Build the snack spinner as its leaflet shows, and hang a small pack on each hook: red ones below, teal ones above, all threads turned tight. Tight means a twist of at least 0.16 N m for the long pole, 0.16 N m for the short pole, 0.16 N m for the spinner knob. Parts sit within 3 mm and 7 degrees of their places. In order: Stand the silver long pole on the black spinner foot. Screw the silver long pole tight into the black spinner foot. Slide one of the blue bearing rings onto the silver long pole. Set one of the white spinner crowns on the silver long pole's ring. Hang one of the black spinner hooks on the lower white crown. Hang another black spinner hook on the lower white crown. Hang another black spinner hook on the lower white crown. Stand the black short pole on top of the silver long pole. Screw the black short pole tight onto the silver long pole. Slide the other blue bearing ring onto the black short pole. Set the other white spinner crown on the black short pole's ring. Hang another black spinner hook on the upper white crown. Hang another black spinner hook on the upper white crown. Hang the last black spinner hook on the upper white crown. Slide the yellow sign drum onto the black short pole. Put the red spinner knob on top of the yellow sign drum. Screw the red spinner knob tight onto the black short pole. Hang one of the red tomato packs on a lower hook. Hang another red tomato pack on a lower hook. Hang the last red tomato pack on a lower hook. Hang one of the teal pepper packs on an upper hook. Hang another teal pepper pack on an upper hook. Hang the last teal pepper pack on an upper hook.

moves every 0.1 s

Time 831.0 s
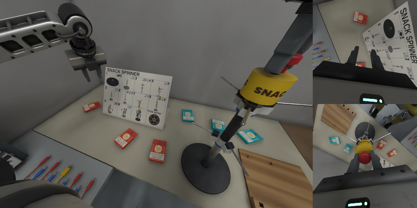C540 R549518294500600500411500454032e598490249 L428553356473591532577500564036e387518295 E520540

R500500500500509500490
R500500500500532500490e498492493
R501500500500550500500
R501500500500555500500e497487489
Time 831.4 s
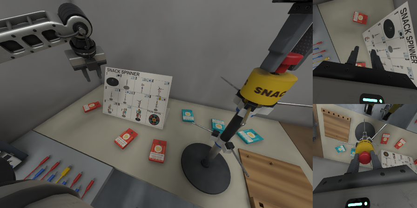C540 R549518294500600500400500495032e598487246 L428553356473591532577500564036e387518295 E520540

R501500500500556500500
R500500500500557500500e494487488
R500500500500557500500
R501500500500556500500e493487488
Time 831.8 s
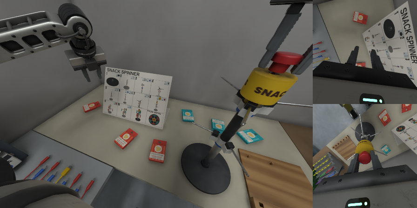C540 R549518294500600500432500573032e595482242 L428553356473591532577500564036e387518295 E520540

R501500500500556500500
R500500500500557500500e491486488
R500500500500557500500
R500500500500556500500e489487488
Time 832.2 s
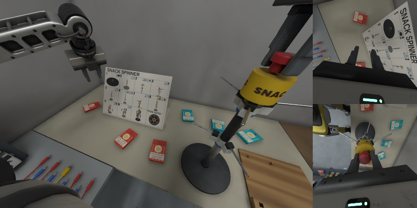C540 R549518294500600500512501599032e591476236 L428553356473591532577500564036e387518295 E520540

R500500500500556500500
R500500500500557500500e493492493
R501500500500556500500e499498498
R501500500500556500500e500500499
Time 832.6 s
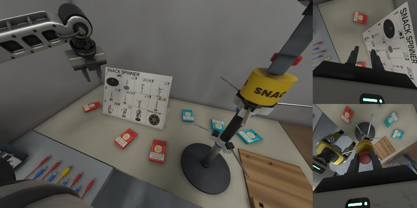C540 R549518294499600500583501555032e588472233 L428553356473591532577500564036e387518295 E520540

R500500500500557500500e499500499
R500500500500557500500e499499499
R500500500500556500500e500499500
R500500500500556500500e500500501
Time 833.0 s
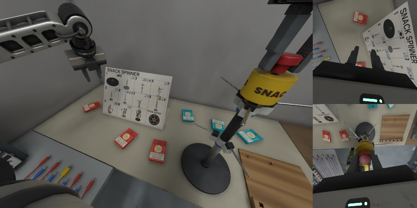C540 R549518294500600500596500472032e588472233 L428553356473591532577500564036e387518295 E520540

R500500500500557500500e501501501
R500500500500557500500e499499500
R500500500500557500500e498499499
R500500500500557500500e500500501
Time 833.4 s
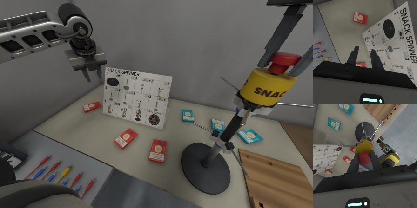C540 R549518294500600500540500408032e588472233 L428553356473591532577500564036e387518295 E520540

R500500500500556500500e501501502
R500500500500556500500
R500500500500548500500
R500500500500526500500
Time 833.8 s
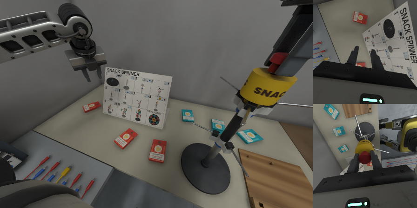C540 R549518294500600500461500408032e585470232 L428553356473591532577500564036e387518295 E520540

hold
hold
hold
R500500500500500500511
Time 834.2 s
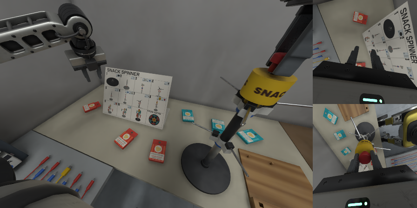C540 R549518294500600500455500410032e585470231 L428553356473591532577500564036e387518295 E520540

hold
hold
hold
R500500500500491500500
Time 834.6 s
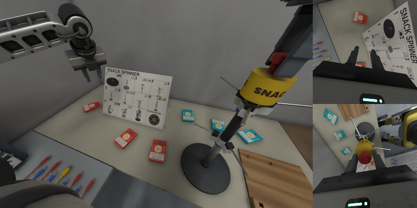C540 R549518294500600500457500410043e585470231 L428553356473591532577500564036e387518295 E520540

R500500500500469500500
R500500500500450500500
R501500501500444500500
R500500501500444500500
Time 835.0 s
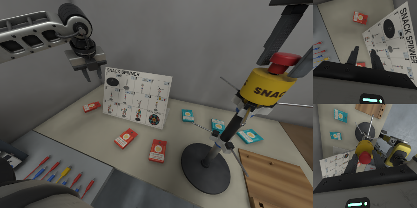C540 R549518294500600500529500404043e590475236 L428553356473591532577500564036e387518295 E520540

R500501500500444500500
R500500500500444500500e509512510
R500500500500444500500
R500500500500443500500
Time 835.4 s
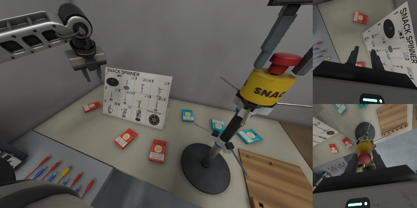C540 R549518294500600500592500460043e595481241 L428553356473591532577500564036e387518295 E520540

R500501500500443500500
R500500500500444500500e505512509
R500500500500444500500e503507505
R500500500500444500500e501503503
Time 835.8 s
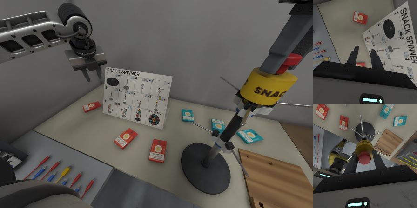C540 R549518294500600500590500544043e597486245 L428553356473591532577500564036e387518295 E520540

R500500500500444500500e500499500
R500500500500443500500e500500500
R499500499500443500500e500501501
R500500500500443500500e500499499
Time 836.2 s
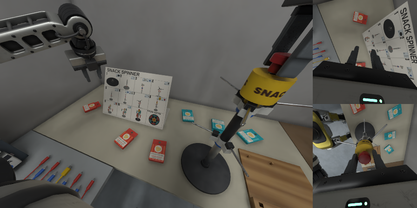C540 R549518294500600500524500597043e597486245 L428553356473591532577500564036e387518295 E520540

R500500500500444500500e500501500
R500500500500444500500e500501501
R500500500500443500500e500499499
R500500500500443500500e501501500
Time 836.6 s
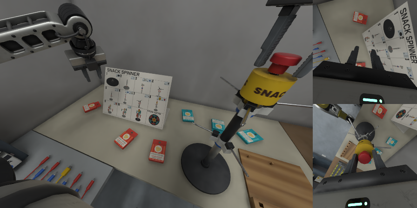C540 R549518294500600500441500581043e597486245 L428553356473591532577500564036e387518295 E520540

R500500500500444500500e500501500
R500500500500444500500e500499499
R500500500500443500500e501501501
R500500500500443500500
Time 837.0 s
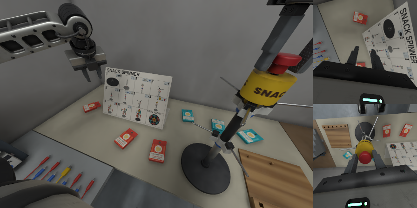C540 R549518294500600500400500507043e597486245 L428553356473591532577500564036e387518295 E520540

R500500500500444500500e503511509
R500500501500453500500
R500500500500475500500
R500500500500493500500
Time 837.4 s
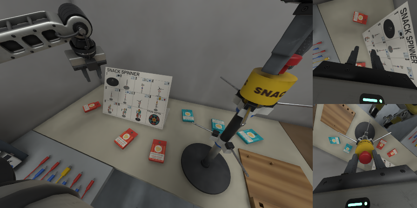C540 R549518294500600500411500454043e598490249 L428553356473591532577500564036e387518295 E520540

R500500500
hold
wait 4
R500500501500500500460
R500500501500500500460
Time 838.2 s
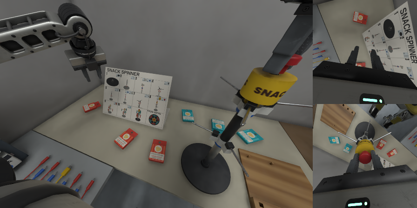C540 R549518294500600500411500454033e598491249 L428553356473591532577500564036e387518295 E520540

R500501500500500500465
hold
R501501500500509500500
R501501500499531500500e498492493
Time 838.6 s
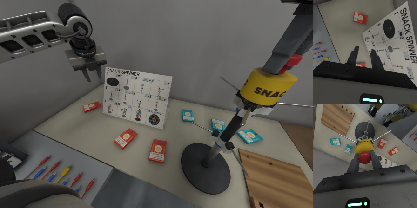C540 R549518294500600500406500465032e598490249 L428553356473591532577500564036e387518295 E520540

R501501500499549500500
R501501500500556500500e496487489
R501501500500557500500
R501501500500557500500e495487489
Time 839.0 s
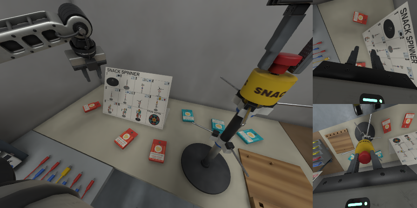C540 R549518294500600500412500547032e597485244 L428553356473591532577500564036e387518295 E520540

R500501500500556500500
R500501500500556500500e493487489
R500501500500557500500
R500501500500557500500e491486488
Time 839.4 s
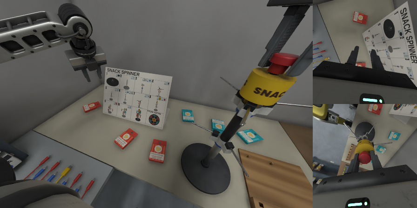C540 R549518294500600500469500595032e594479239 L428553356473591532577500564036e387518295 E520540

R500501500500556500500
R500501500500556500500e488486488
R500500500500557500500
R500500500500557499500e491492493
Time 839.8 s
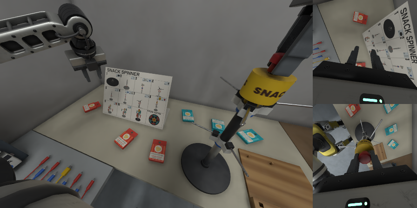C540 R549518294500600500562500579032e589473234 L428553356473591532577500564036e387518295 E520540

R500500501500556499500e497497498
R500500501500556500500e498498499
R500500500500557500500e499499499
R500500501500557499500e500500500
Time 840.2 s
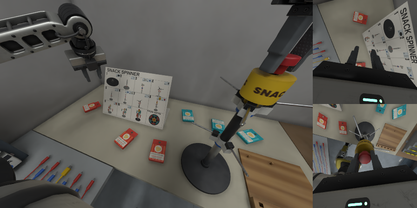C540 R549518294500600499600500504032e587472233 L428553356473591532577500564036e387518295 E520540

R500500501500556499500e501501502
R500500501500556500500e500500500
R500500501500557500500e499500499
R500500501500557499500e500500500
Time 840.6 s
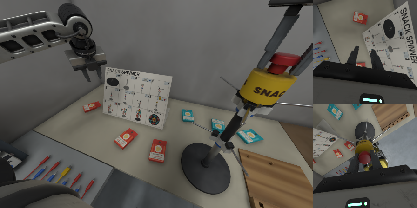C540 R549518294500600500568500426032e587472234 L428553356473591532577500564036e387518295 E520540

R501500501500557499500e500500501
R501500501500557500500e500500500
R501500501500557500500e500501501
R501500501500556500500e497498498
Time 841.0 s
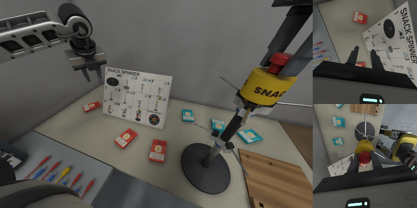C540 R549518294500600500487500401032e588472234 L428553356473591532577500564036e387518295 E520540

R501500501500547500500
R501500501500526500500
hold
hold
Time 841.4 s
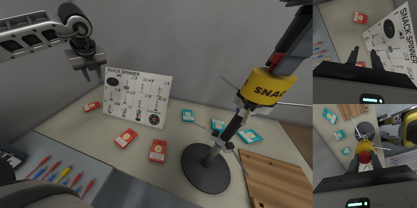C540 R549518294500600500455500411032e586470232 L428552356473591532577500564036e387518295 E520540

R501500500500500500511
hold
hold
hold
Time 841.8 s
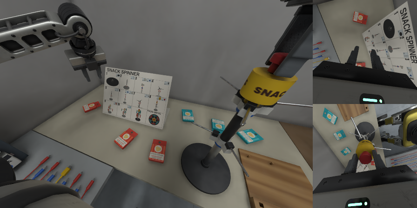C540 R549518294500600500455500411043e586470232 L428552356473591532577500564036e387518295 E520540

R499500500500498500500
R500500500500480500500
R500500500500457500500
R501500500500445500500
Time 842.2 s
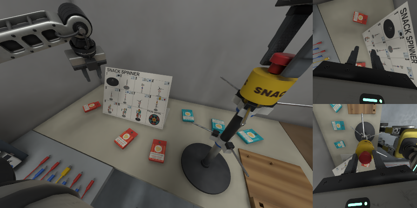C540 R549518294500600500497500400043e588473234 L428552356473591532577500564036e387518295 E520540

R500500500500443500500
R500500500500443500500
R500500500500443500500e509511510
R500501500500443500500
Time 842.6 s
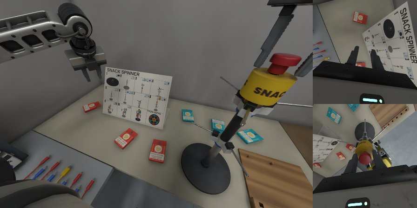C540 R549518294500600499575500434043e593479239 L428553356473591532577500564036e387518295 E520540

R500501500500443500500
R500500500500443500500
R500500500500443500500e505512509
R500500500500443500500
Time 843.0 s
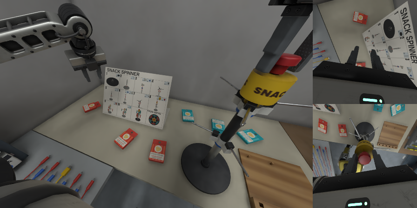C540 R549518294500600500599500516043e597485244 L428553356473591532577500564036e387518295 E520540

R500500500500443500500e502504503
R501500500500443500500e500497497
R500500499500443500500e501500499
R500500500500443500500e501501501
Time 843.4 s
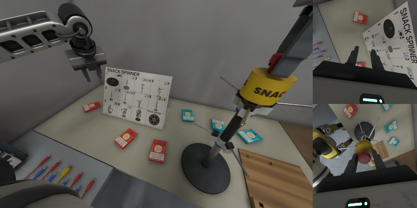C540 R549518294501600500551500586043e597486245 L428553356473591532577500564036e387518295 E520540

R500500501500443500500e500499499
R499500500500443500500e500501500
R499500499500443500500e500501500
R500500500499443500500e500499499
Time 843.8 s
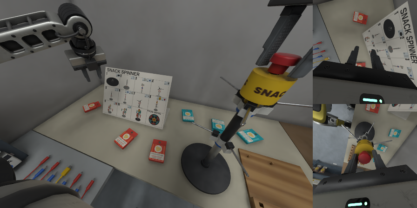C540 R549518294500600500466500594043e597486245 L428553356473591532577500564036e387518295 E520540

R501500500499445500500e500500501
R500500500500463500500
R500500500500485500500
hold
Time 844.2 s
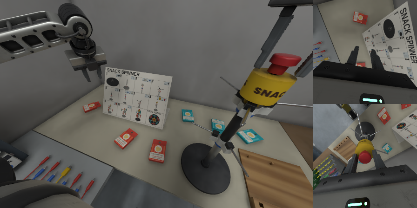C540 R549518294500600500428500570043e597487246 L428553356473591532577500564036e387518295 E520540

hold
R500500500500501500460
R500500500500501500460
R500500500500500500465
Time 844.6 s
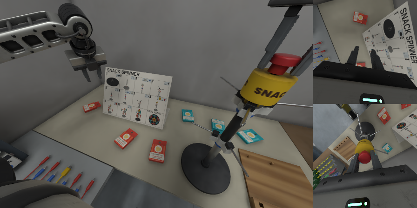C540 R549518294500600500429501570032e597487246 L428553356473591532577500564036e387518295 E520540

hold
R500500500500502500500
R500500500500519500500
R500500500500541500500e497490490
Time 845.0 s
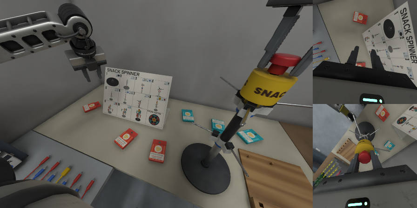C540 R549518294500600500445501583032e597486245 L428553356473591532577500564036e387518295 E520540

R500500499500553500500
R500500499500555500500e495487488
R500500500500555500500
R499500500500555500500e492487488
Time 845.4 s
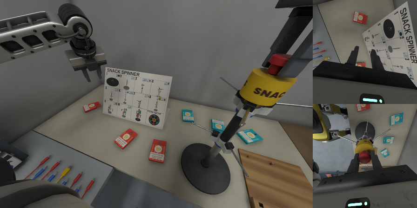C540 R549518294500600499526501597032e595481241 L428553356473591532577500564036e387518295 E520540

R499500500500556500500
R500500500500556500500
R500500500500555500500e490487487
R499500500500555500500
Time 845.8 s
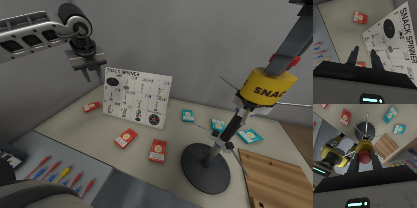C540 R549518293500600499590501544032e590475235 L428553356473591532577500564036e387518295 E520540

R499500500500555500500e492491492
R499499500500555500500e496496496
R500499501500556501500e499499498
R500499501500556500500e500499499
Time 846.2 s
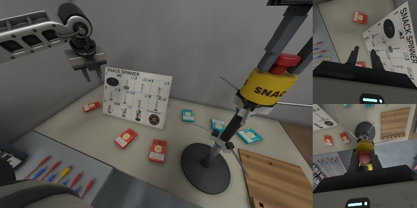C540 R549518293499600500592501461032e588472233 L428552356473591532577500564036e387518295 E520540

R499499501500555500500e500500500
R500499501500555501500e501501501
R500499501500556500500e502501501
R500499501500556500500e500499499
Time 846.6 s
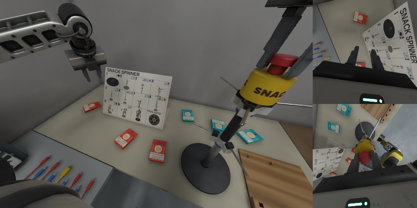C540 R549519294500600500531500405032e588473234 L428553356473591532577500564036e387518295 E520540

R500499501500555500500e499499498
R500499501500554500500
R501499500500536500500
R500499500500514500500
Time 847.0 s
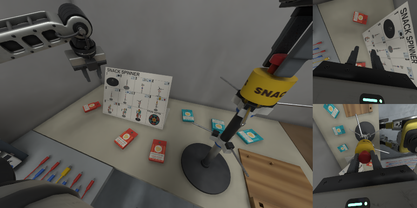C540 R549518294500600501469500405032e586471232 L428553356473591532577500564036e387518295 E520540

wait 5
R501498500
hold
hold
R500498500500500500517
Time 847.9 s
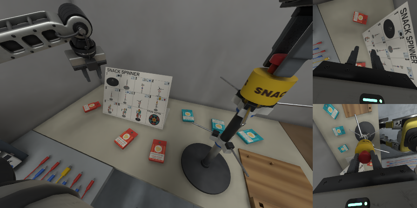C540 R549518294500600500468500405032e586471232 L428553356473591532577500564036e387518295 E520540

hold
hold
hold
hold
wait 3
